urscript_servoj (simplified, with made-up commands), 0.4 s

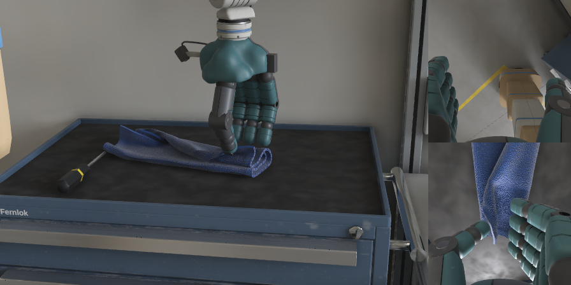R joints -29 85 93 85 -62 55, 266 -662 65, 1 -1 -100, 50 -87 1, 33, tips 0 -31 180, 43 28 184, 14 28 184, -14 28 184, -43 28 184. L joints 49 13 56 15 -104 97, 652 241 98, 0 0 -100, 0 -100 0, 156, tips 0 97 180, 43 -93 183, 14 -93 183, -14 -93 183, -43 -93 183. Torso joints 728. Camera -586 -41 407, 79 -53 -32, -57 -82 -3
right: servoj([-0.5001, 1.4860, 1.6180, 1.4852, -1.0847, 0.9522])
right: rq_move(201)
right: set_thumb([0.000, -0.031, 0.180])
right: set_index([0.043, 0.028, 0.184])
right: set_middle([0.014, 0.028, 0.184])
right: set_ring([-0.014, 0.028, 0.184])
right: set_little([-0.043, 0.028, 0.184])
left: servoj([0.8629, 0.2271, 0.9827, 0.2608, -1.8190, 1.6941])
left: rq_move(0)
left: set_thumb([0.000, 0.097, 0.180])
left: set_index([0.043, -0.093, 0.183])
left: set_middle([0.014, -0.093, 0.183])
left: set_ring([-0.014, -0.093, 0.183])
left: set_little([-0.043, -0.093, 0.183])
set_torso([0.728])

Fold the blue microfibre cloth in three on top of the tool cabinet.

right: servoj([-0.5141, 1.6457, 1.6637, 1.6231, -1.0674, 0.6422])
right: rq_move(200)
